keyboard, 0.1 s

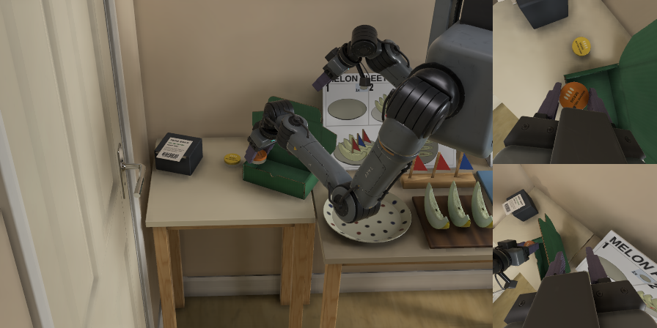R 223 1000 1797, -47 81 35, 60 0 80, 42. L 28 1183 1686, -28 90 34, 77 0 64, 51. Base. Camera 1289, 0 59 81, 100 0 0

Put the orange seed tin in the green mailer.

L> d21 w3 q1 x10
